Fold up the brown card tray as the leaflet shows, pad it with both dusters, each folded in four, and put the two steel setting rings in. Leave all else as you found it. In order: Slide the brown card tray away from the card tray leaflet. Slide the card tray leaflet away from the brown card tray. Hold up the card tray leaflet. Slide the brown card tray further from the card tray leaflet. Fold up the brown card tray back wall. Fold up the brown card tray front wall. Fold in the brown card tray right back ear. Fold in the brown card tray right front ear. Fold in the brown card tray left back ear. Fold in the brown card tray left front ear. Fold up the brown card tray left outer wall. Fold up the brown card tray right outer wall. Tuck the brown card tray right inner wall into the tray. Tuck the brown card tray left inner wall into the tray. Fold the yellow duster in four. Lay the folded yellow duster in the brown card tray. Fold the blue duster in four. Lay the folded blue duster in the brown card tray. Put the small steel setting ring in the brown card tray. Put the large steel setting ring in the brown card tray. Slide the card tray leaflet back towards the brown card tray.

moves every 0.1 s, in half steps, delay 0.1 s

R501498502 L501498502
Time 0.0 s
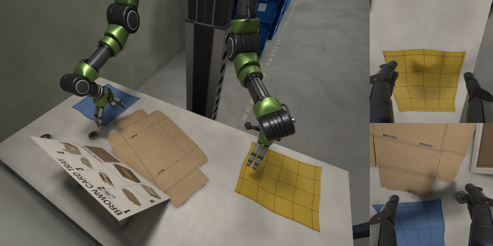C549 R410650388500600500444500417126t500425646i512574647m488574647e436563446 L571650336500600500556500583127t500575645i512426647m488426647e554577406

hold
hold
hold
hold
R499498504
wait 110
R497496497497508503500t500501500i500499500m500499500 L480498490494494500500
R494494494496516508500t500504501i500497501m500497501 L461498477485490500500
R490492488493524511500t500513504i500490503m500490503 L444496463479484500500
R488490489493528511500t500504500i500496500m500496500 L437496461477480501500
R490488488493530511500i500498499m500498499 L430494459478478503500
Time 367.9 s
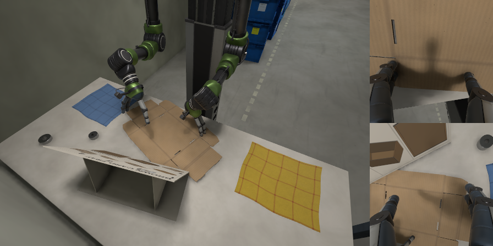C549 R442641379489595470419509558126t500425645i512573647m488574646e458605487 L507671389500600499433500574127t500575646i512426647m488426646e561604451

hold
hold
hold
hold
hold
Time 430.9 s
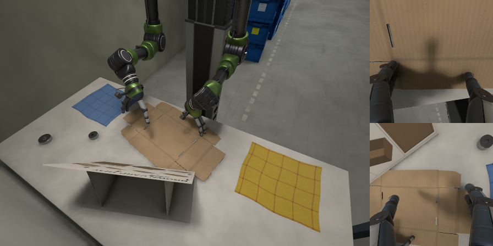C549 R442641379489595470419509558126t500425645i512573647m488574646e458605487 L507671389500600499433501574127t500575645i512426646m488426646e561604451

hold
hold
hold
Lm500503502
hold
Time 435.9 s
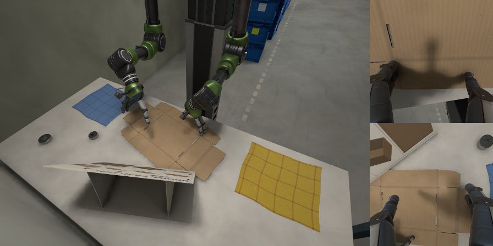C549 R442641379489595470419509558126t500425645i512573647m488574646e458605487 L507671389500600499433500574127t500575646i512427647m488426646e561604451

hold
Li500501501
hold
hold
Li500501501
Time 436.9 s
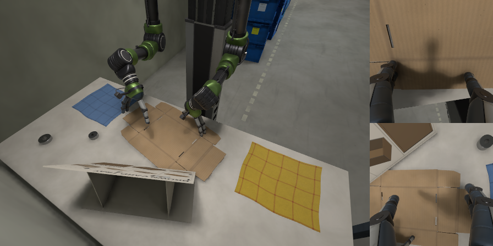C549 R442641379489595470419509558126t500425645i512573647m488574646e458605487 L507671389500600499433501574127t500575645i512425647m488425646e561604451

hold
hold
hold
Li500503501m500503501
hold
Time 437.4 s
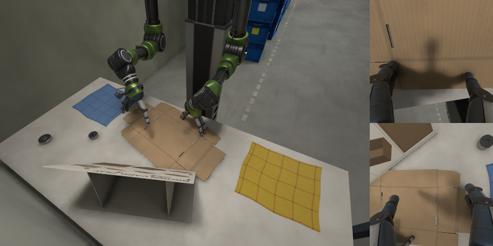C549 R442641379489595470419509558126t500425645i512573647m488574646e458605487 L507671389500600499433500574127t500575645i512425646m488425646e561604451

hold
hold
Lm500504501
hold
hold
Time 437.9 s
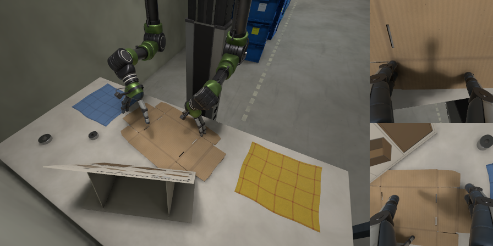C549 R442641379489595470419509558126t500425645i512573647m488574646e458605487 L507671389500600499433500574127t500575645i512425646m488425646e561604451

hold
hold
Li500503502
Lm500503502
Lt500496503i500504502
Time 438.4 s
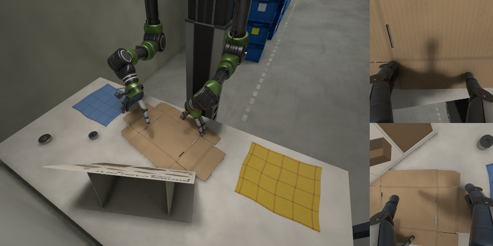C549 R442641379489595470419509558126t500425645i512573647m488574646e458605487 L507671389500600499433500574127t500575645i512425647m488426646e561604451

hold
Li500504501
hold
Lt500495501
Lm500503501
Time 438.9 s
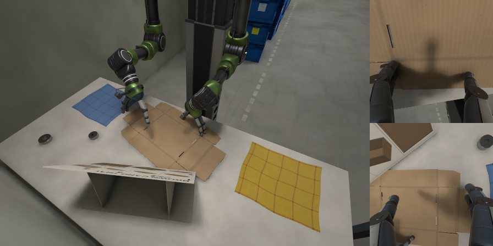C549 R442641379489595470419509558126t500425645i512573647m488574646e458605487 L507671389500600499433500574127t500575646i512426647m488426647e561604451

hold
Lt500495501
hold
Li500503501
hold
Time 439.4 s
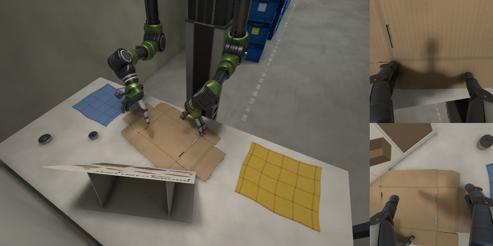C549 R442641379489595470419509558126t500425645i512573647m488574646e458605487 L507671389500600499433501574127t500575645i512426647m488426647e561604451

hold
hold
hold
hold
Lt500495503
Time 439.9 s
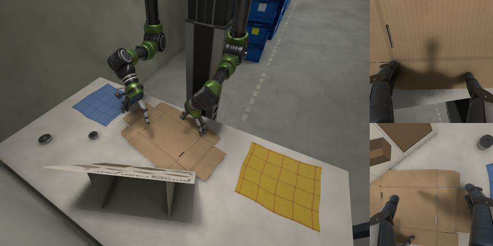C549 R442641379489595470419509558126t500425645i512573647m488574646e458605487 L507671389500600499433501574127t500575645i512426646m488426647e561604451

Lm500504501
hold
hold
Li500502501m500503501
hold
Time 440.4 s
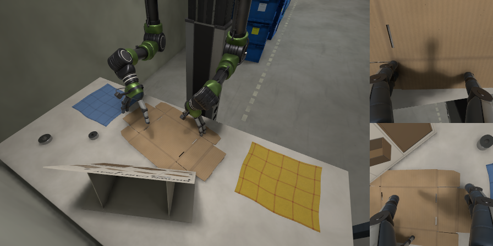C549 R442641379489595470419509558126t500425645i512573647m488574646e458605487 L507671389500600499433500574127t500575646i512426647m488427646e561604451

hold
hold
Lm500502501
hold
Lt500495501
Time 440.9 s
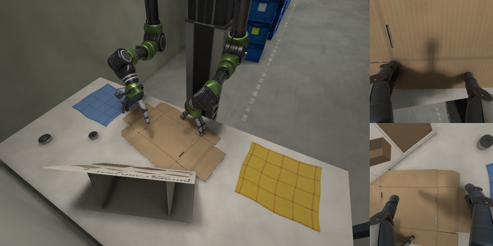C549 R442641379489595470419509558126t500425645i512573647m488574646e458605487 L507671389500600499433500574127t500575646i512426647m488426646e561604451

Lm500502501
hold
Lm500502501
Lt500496502
hold
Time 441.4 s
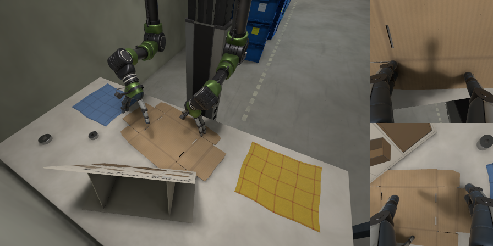C549 R442641379489595470419509558126t500425645i512573647m488574646e458605487 L507671389500600499433501574127t500575645i512426647m488426646e561604451

hold
hold
hold
hold
hold
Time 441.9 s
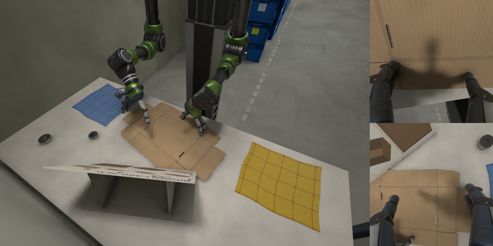C549 R442641379489595470419509558126t500425645i512573647m488574646e458605487 L507671389500600499433501574127t500575645i512426647m488426646e561604451

hold
hold
Lt500496502
Lm500502501
hold
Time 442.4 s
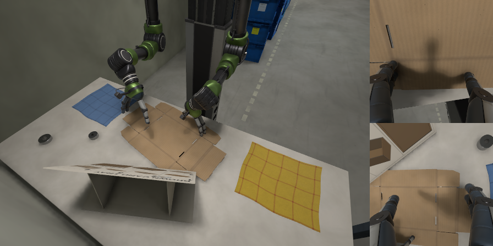C549 R442641379489595470419509558126t500425645i512573647m488574646e458605487 L507671389500600499433500574127t500575645i512426647m488426646e561604451

hold
hold
Lm500502501
hold
hold
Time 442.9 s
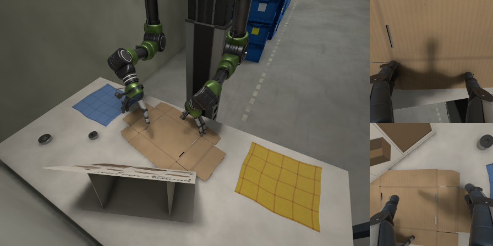C549 R442641379489595470419509558126t500425645i512573647m488574646e458605487 L507671389500600499433500574127t500575646i512426647m488425646e561604451

hold
hold
Lt500495502
hold
hold
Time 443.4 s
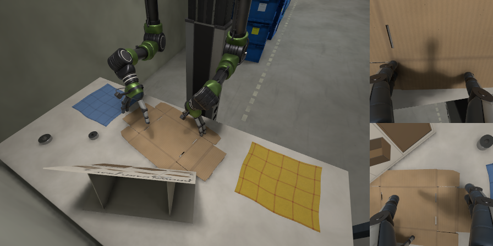C549 R442641379489595470419509558126t500425645i512573647m488574646e458605487 L507671389500600499433500574127t500575646i512426647m488425646e561604451

hold
hold
hold
hold
Lt500496502
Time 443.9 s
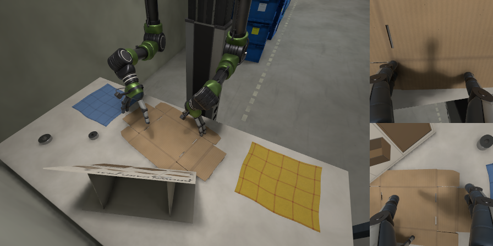C549 R442641379489595470419509558126t500425645i512573647m488574646e458605487 L507671389500600499433500574127t500575646i512426647m488425646e561604451

hold
Li500503502
hold
hold
hold
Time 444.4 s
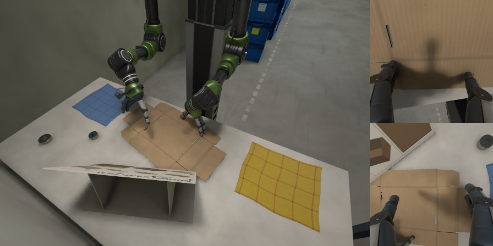C549 R442641379489595470419509558126t500425645i512573647m488574646e458605487 L507671389500600499433500574127t500575646i512426647m488425646e561604451

Li500503501
hold
hold
Li500503500
Lt500496501
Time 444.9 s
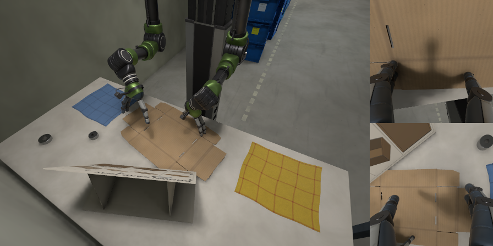C549 R442641379489595470419509558126t500425645i512573647m488574646e458605487 L507671389500600499433500574127t500575646i512426647m488425647e561604451

Lm500502500
Li500502501
hold
hold
Lm500503501
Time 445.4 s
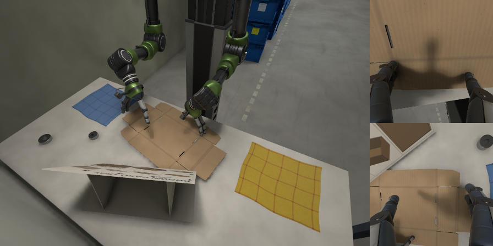C549 R442641379489595470419509558126t500425645i512573647m488574646e458605487 L507671389500600499433501574127t500575645i512426646m488425646e561604451

Lm500503502
hold
hold
Lt500496502m500504501
Lm500504501
hold
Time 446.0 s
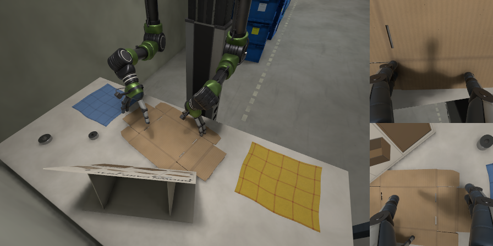C549 R442641379489595470419509558126t500425645i512573647m488574646e458605487 L507671389500600499433501574127t500575645i512426646m488426646e561604451

Lm500503502
hold
hold
hold
hold
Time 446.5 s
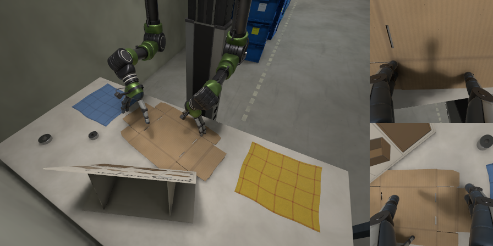C549 R442641379489595470419509558126t500425645i512573647m488574646e458605487 L507671389500600499433501574127t500575645i512426647m488426647e561604451

Lm500504501
hold
hold
hold
hold
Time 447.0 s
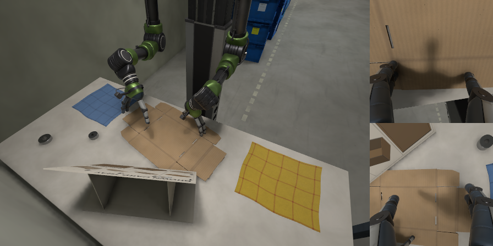C549 R442641379489595470419509558126t500425645i512573647m488574646e458605487 L507671389500600499433501574127t500575645i512426647m488426647e561604451

Lt500495502
hold
hold
hold
Lm500503501
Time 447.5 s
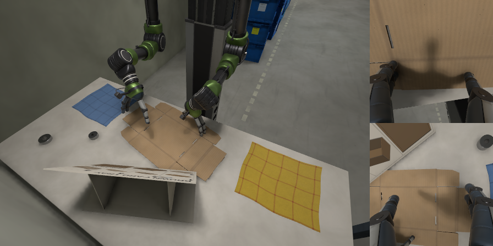C549 R442641379489595470419509558126t500425645i512573647m488574646e458605487 L507671389500600499433501574127t500575646i512426647m488426647e561604451

hold
Li500501501
hold
hold
Li500502501
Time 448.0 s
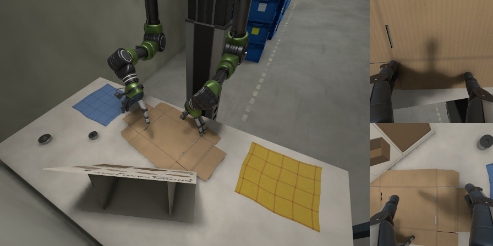C549 R442641379489595470419509558126t500425645i512573647m488574646e458605487 L507671389500600499433501574127t500575646i512426647m488426646e561604451

Lt500496502m500502501
hold
hold
hold
Lm500501501
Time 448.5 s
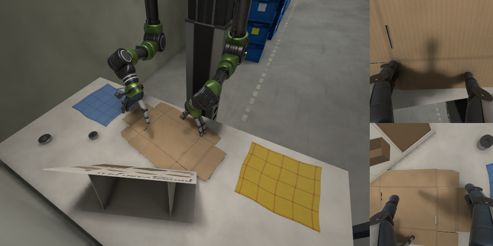C549 R442641379489595470419509558126t500425645i512573647m488574646e458605487 L507671389500600499433500574127t500575646i512426647m488426647e561604451

hold
hold
hold
Lt500496501
hold
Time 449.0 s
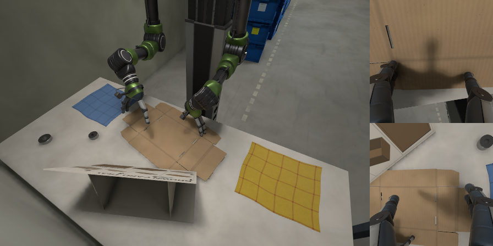C549 R442641379489595470419509558126t500425645i512573647m488574646e458605487 L507671389500600499433500574127t500575646i512426647m488425647e561604451

Li500502500
hold
Lm500503501
hold
hold
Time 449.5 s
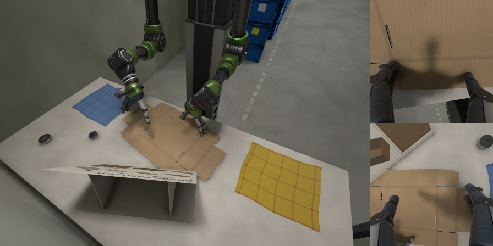C549 R442641379489595470419509558126t500425645i512573647m488574646e458605487 L507671389500600499433500574127t500575645i512426646m488425646e561604451

Lm500504501
Lt500496502
Li500503501
hold
hold
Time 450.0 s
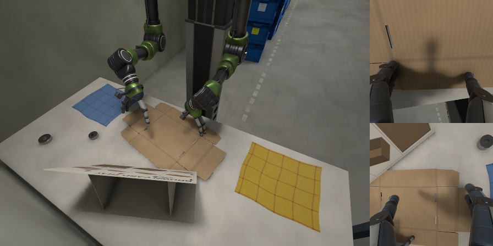C549 R442641379489595470419509558126t500425645i512573647m488574646e458605487 L507671389500600499433500574127t500575645i512426646m488426646e561604451

hold
Li500502502
hold
hold
Lm500503502
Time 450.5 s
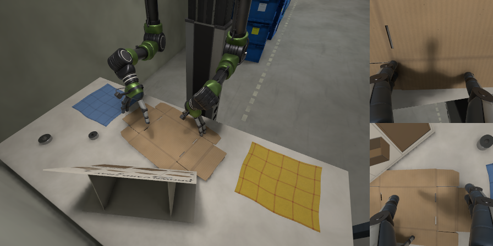C549 R442640379489595470419509558126t500425645i512573647m488574646e458605487 L507671389500600499433501574127t500575645i512426647m488426646e561604451

hold
hold
Lm500503501
Li500502500
hold
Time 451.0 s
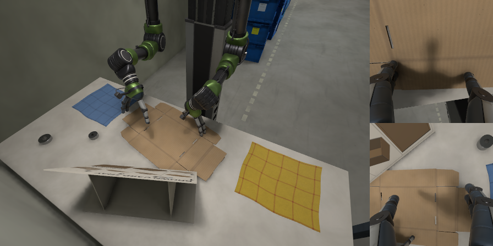C549 R442641379489595470419509558126t500425645i512573647m488574646e458605487 L507671389500600499433501574127t500575645i512426647m488426647e561604451

hold
hold
hold
hold
hold
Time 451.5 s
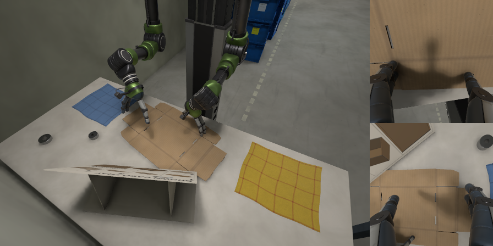C549 R442641379489595470419509558126t500425645i512573647m488574646e458605487 L507671389500600499433501574127t500575645i512426646m488426647e561604451

Lm500502501
hold
hold
R510518472506502498500
R519536446511502494500
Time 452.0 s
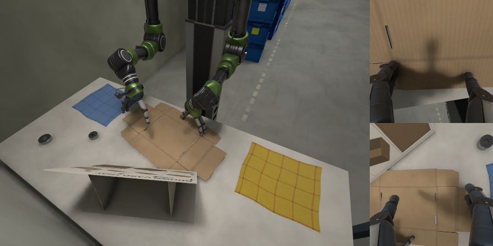C549 R442641378489595471419509558126t500425645i512573647m488574646e457605486 L507671389500600499433501574127t500575646i512426646m488426647e561604451

R523548426515504493500 Lm500503501
R523550426517504493500
R523548432517504495500
R522546438517504495500
R520544445515504493500 Lm500503501
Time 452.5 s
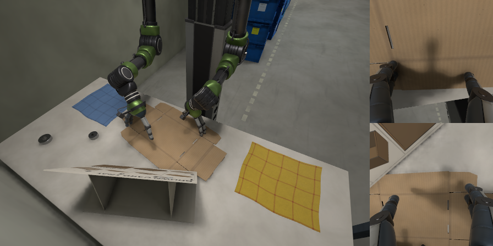C549 R447652363493598483421505561126t500425645i512573647m488574646e454602468 L507671389500600499433500574127t500575645i512426646m488426646e561604451

R515542449515504493500
R513540456515504493500
R511538461515504493500 Lm500503501
R511536469517504493500 Li500502501
R509534476515502493500
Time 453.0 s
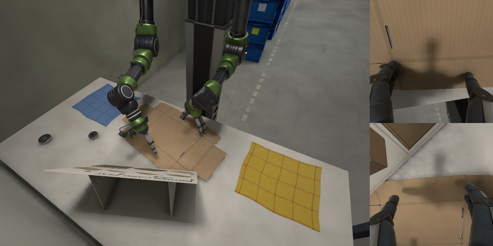C549 R450661354498600496423501564126t500425645i512573647m488574646e453595452 L507671389500600499433500574127t500575645i512426646m488426646e561604451

R507532483511502496500
R507532489
R504528492
R503524495
R501520497
